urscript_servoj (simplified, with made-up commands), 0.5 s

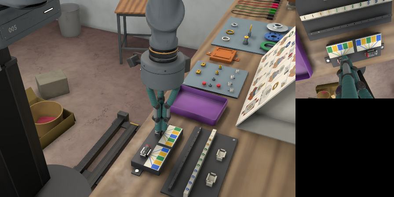R joints 2 -14 51 122 -18 8 -5, 522 44 848, 1 -3 -100, 50 -86 3, 2. Torso joints 841. Camera 760 -522 1391, -35 72 -60, 90 43 -1
servoj([0.0435, -0.2404, 0.8961, 2.1279, -0.3137, 0.1402, -0.0863])
rq_move(251)
set_torso([0.841])

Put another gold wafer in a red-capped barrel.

servoj([0.0430, -0.2399, 0.8968, 2.1261, -0.3106, 0.1418, -0.0903])
rq_move(223)
